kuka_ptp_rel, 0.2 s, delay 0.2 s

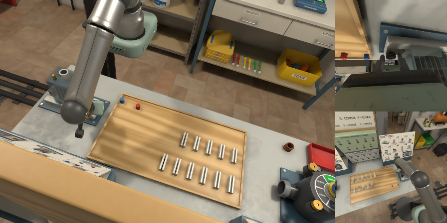R joints 71 55 -18 80 6 88 -15, 85 -463 54, -19 65 -74, -96 -27 0, 36. Torso joints 575. Base. Camera 421 -898 757, -6 59 -81, 95 28 13

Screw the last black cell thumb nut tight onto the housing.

PTP_REL {A1 -5.59, A2 -3.84, A3 0.53, A4 8.25, A5 -12.41, A6 -10.43, A7 -9.21}
